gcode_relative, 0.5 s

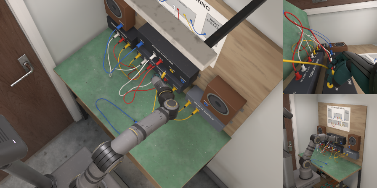R 595 135 246, 64 26 -73, -4 95 31, 0, tips 12 32 90, 16 44 92, 6 38 53. Base. Camera 106 -277 1593, 26 29 -92, 74 -67 0

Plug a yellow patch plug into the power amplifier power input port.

G91 G1 X2.4 Y0.0 Z-0.4
M100 (thumb) -0.7 -7.4 5.4
M100 (index) -1.6 5.9 5.4
M100 (middle) 0.0 0.0 -1.1
